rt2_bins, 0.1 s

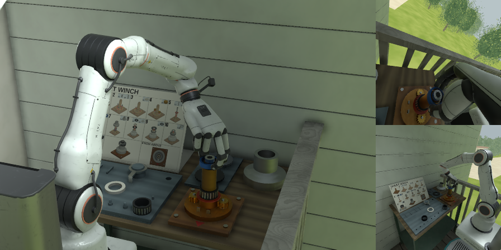R 529 -209 203, 1 1 -100, -59 -81 -1, 53, tips 21 27 177, 33 101 178, 9 102 178, -14 60 79, -31 60 72. Base. Camera -803 -580 952, 86 29 -42, 32 -95 1

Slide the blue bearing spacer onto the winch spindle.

0 129 128 127 128 129 128 183 128 128 128 128 128 128 128 128 128 128 128 128 128 128 128 128 128 128
